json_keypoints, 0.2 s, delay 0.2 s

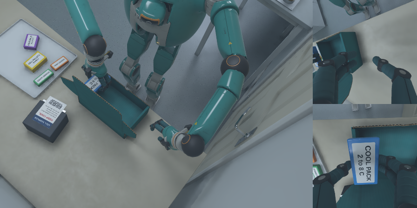R 501 -24 964, 1 0 -100, 13 99 0, 52, tips 0 -35 145, 12 34 147, -12 34 147. L 554 292 958, -22 -49 -84, 37 76 -54, 34, tips 0 26 146, 12 -25 146, -12 -25 147. Base. Camera 949 311 1963, -44 -8 -89, -48 86 17
{"right": {"points": [500.7, -24.3, 1083.7, 496.7, -60.1, 963.7, 506.2, 11.2, 963.7], "thumb": [0.0, -35.1, 145.1], "index": [11.5, 34.0, 146.5], "middle": [-11.5, 33.9, 146.5]}, "left": {"points": [580.6, 350.2, 1058.9, 563.5, 312.1, 943.2, 543.9, 271.3, 972.0], "thumb": [0.0, 25.8, 146.0], "index": [11.5, -25.2, 146.2], "middle": [-11.5, -24.9, 146.7]}, "base": [0.0, 0.0, 0.000]}

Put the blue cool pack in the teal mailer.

{"right": {"points": [517.0, 73.2, 1079.9, 514.4, 45.0, 959.8, 521.9, 102.0, 960.0], "thumb": [0.0, -10.2, 138.1], "index": [11.5, 14.2, 142.4], "middle": [-11.5, 14.1, 142.4]}, "left": {"points": [580.5, 350.2, 1058.3, 563.2, 312.0, 942.8, 543.7, 271.3, 971.5], "thumb": [0.0, 26.1, 145.7], "index": [11.5, -25.5, 146.8], "middle": [-11.5, -24.8, 146.4]}, "base": [-0.1, 0.1, 0.000]}
